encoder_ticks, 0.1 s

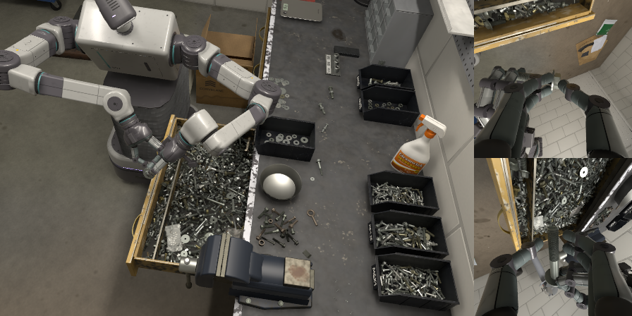R joints 133 12 -99 109 65 -50 14, 641 216 227, 43 56 -71, -27 83 50, 30, tips 0 -24 146, 12 23 147, -12 23 147. L joints 109 63 -65 91 -67 76 15, 698 228 277, 26 -61 -75, 91 -9 39, 7, tips 0 16 145, 12 -7 146, -12 -8 147. Torso joints 39. Camera 1351 499 1297, -59 -1 -81, -12 99 8
3558,2184,927,3289,2787,1475,2204,30,0,-24,146,12,23,147,-12,23,147,3293,2768,1308,3089,1281,2910,2215,7,0,16,145,12,-7,146,-12,-8,147,39

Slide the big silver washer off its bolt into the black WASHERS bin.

3558,2185,927,3290,2787,1475,2204,22,0,-19,146,12,18,147,-12,18,147,3293,2768,1308,3088,1282,2911,2215,0,0,-11,132,12,17,131,-12,20,130,39
